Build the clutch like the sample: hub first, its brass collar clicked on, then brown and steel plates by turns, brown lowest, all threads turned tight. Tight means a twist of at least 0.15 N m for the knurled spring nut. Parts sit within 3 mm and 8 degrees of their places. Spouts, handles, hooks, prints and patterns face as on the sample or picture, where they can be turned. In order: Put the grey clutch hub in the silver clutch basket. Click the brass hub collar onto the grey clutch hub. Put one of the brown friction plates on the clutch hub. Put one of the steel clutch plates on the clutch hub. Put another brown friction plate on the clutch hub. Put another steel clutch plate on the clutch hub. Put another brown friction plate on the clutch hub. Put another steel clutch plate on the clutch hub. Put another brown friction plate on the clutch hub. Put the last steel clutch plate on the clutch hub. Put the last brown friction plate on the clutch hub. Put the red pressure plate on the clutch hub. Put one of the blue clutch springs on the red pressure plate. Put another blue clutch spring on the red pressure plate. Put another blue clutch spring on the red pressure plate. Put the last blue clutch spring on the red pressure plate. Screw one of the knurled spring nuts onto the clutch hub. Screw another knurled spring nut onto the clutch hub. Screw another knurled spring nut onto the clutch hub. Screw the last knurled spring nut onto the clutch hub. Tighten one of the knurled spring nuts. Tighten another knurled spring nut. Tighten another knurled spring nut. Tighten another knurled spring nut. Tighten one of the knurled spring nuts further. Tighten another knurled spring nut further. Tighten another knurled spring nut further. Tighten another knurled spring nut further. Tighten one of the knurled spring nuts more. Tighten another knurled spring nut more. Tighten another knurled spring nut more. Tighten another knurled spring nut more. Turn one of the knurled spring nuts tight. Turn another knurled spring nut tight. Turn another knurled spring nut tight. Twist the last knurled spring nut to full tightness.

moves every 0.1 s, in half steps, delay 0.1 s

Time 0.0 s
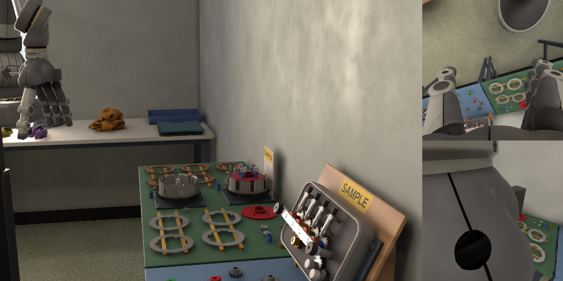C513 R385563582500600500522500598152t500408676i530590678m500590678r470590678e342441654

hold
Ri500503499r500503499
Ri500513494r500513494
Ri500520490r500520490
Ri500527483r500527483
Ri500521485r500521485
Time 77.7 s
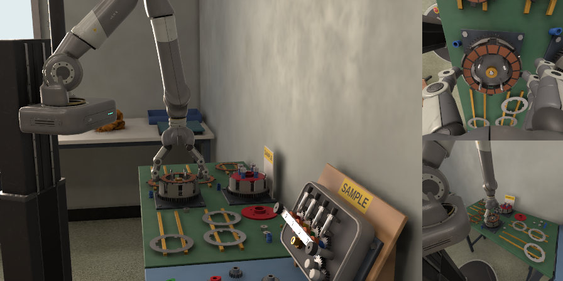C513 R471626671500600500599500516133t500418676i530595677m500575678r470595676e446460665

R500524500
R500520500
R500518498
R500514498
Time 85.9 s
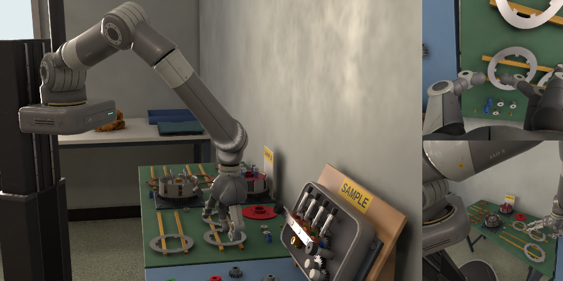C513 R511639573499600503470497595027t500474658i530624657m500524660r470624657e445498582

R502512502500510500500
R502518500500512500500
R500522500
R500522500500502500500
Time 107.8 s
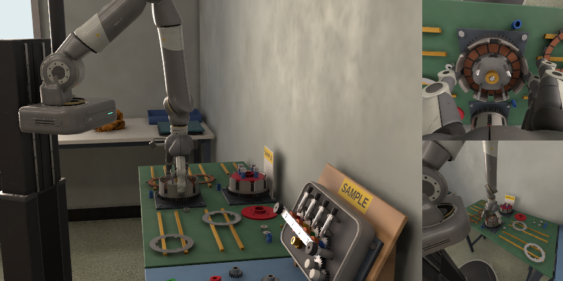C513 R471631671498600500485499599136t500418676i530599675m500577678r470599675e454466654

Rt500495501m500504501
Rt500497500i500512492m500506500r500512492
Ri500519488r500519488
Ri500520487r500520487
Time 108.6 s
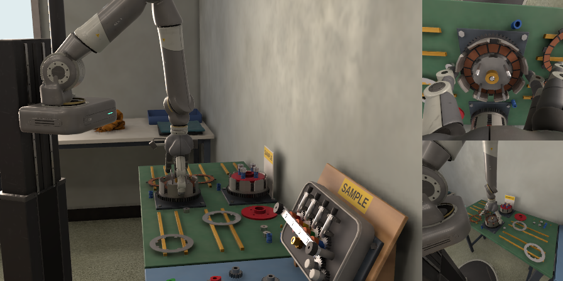C513 R471631671498600500485499599148t500413676i530622660m500584678r470622660e454466654

R500498500
R500490500502500500500
R500478498504500498500
R500464496504500498500
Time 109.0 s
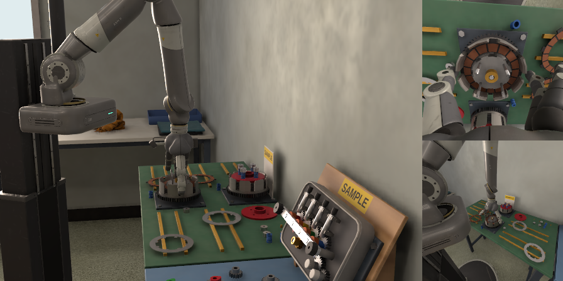C513 R471630671498600501485498599148t500413676i530624657m500584678r470624657e453466652

R498454498504500498500t500504500m500496500
R500450496t500512500m500488500
R503452494
R507456489500502500500t500509500m500489500
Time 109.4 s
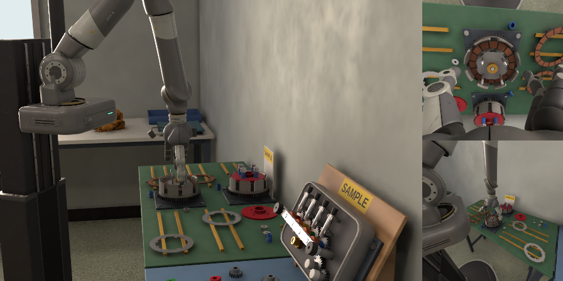C513 R471620670500600503485497599132t500420676i530624657m500576679r470624657e446459646

R511460483500504500500t500506500m500489500
R514468475500504502500t500505500m500489500
R519480468500504502500t500506499m500489499
R523492462t500508499m500489500
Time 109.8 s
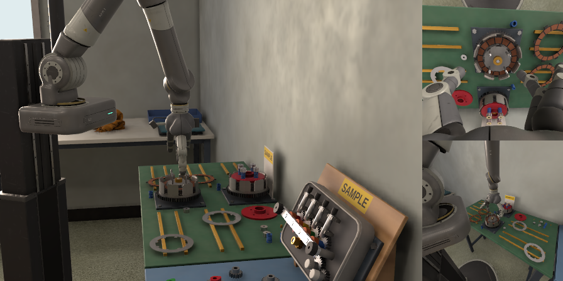C513 R473611666500600503487497599112t500428677i530624657m500563678r470624657e439454638

R525498460500502500500t500508499m500488500
R525500460500504500500t500509500m500488499
R523500460500504500500t500509500m500488494
R525500460t500509500m500488488
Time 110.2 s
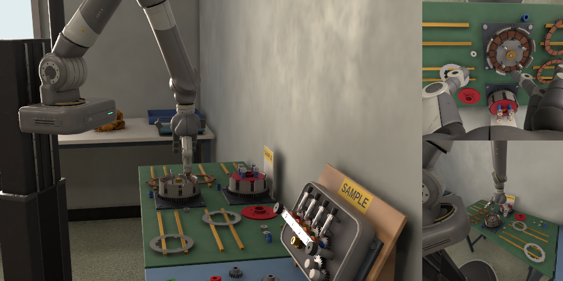C513 R479611657499600504489496599088t500437676i530624657m500548677r470624657e439454631

R523500460500502500500t500509500m500487484
R523500458500504500500t500509500m500489488
R523500458500504500500t500510497m500490494
R525500460498504498500t500512490m500491498
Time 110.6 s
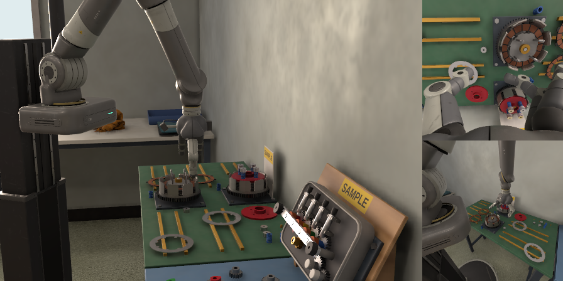C513 R484611648499600504492496600061t500447676i530624657m500532661r470624657e439456625

R525498460498504498500t500512486m500495500
R523498460t500513485m500496500
R523500460500502500500t500510490
R525500458500504500500t500508495
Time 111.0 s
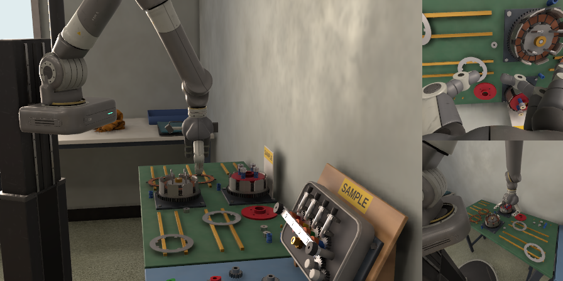C513 R489611639500600503494497600037t500464660i530624657m500525660r470624657e439458620

R525500460500504500500t500506499
R523500460t500505501
R523500460500504500500t500504501m500499500
R523500458t500505500i500497502m500496499r500497502
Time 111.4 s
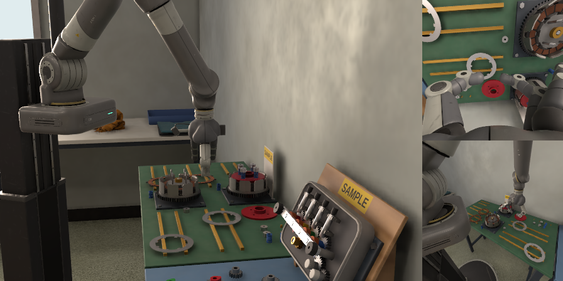C513 R494611631500600504496496600030t500471657i530624657m500524660r470624657e439461614

R525500460t500502500i500501500m500501500r500501500
R523502460498504500500m500501500
R523504460
R523510462500504500500
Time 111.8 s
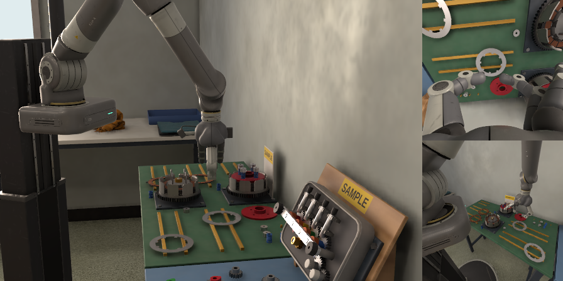C513 R500611620500600503499497600026t500474658i530625657m500523660r470625657e440464610

R521518464500504498500
R518522470500504498500
R512522481
R509524485500502500500
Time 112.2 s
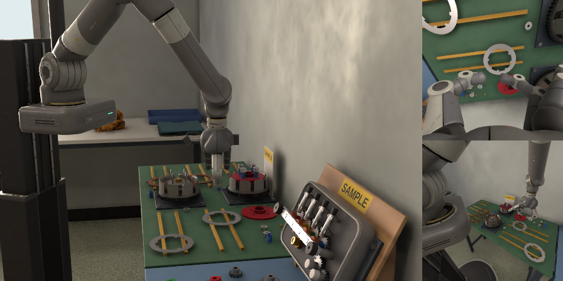C513 R504615613500600504502496600026t500474658i530625657m500524660r470625657e442468606

R505528488
R505528492498502500500
R504530496
R504530498500502498500
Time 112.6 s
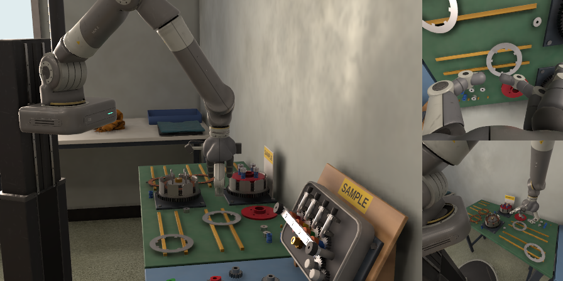C513 R505621611500600503503497600026t500474658i530625657m500524660r470625657e445473604

R502530496500504498500
R502530496
R500530498500502500500
R502530498500502500500
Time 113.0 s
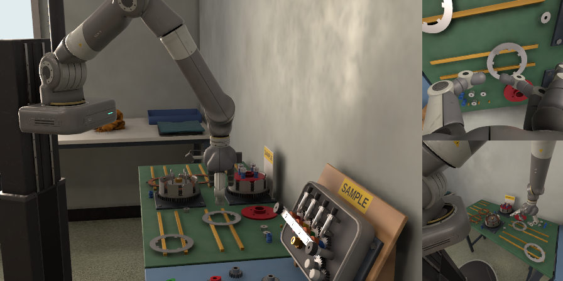C513 R506628610500600503505497600026t500474658i530625657m500524660r470625657e449477603

R502532498500502500500
R502530498
R502528498500502500500
R500526496
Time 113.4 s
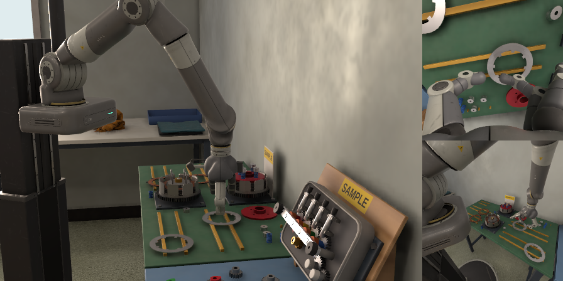C513 R506635610500600504506496600026t500474658i530625657m500524660r470625657e452483602

R500522496
hold
R502502500
hold
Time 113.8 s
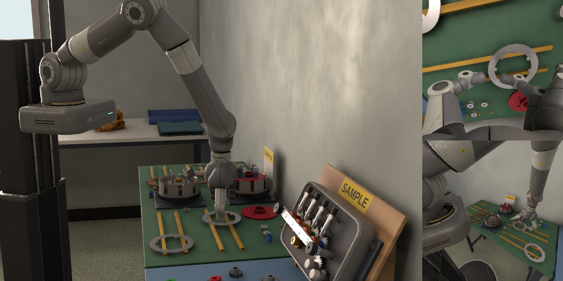C513 R506639609500600504507496600026t500474658i530625657m500524660r470625657e454486602

hold
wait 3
R500508502
R498518502
R498524502
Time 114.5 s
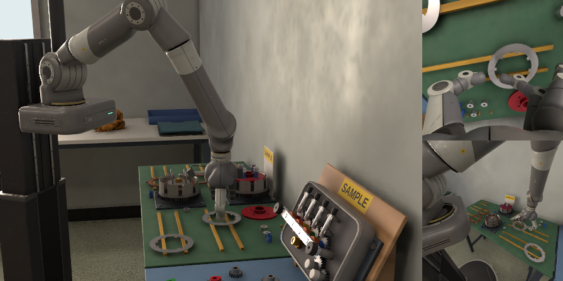C513 R507640609500600504507496600026t500474658i530625657m500524660r470625657e455486602

R500526502
R500524500
R500520500
R500510500
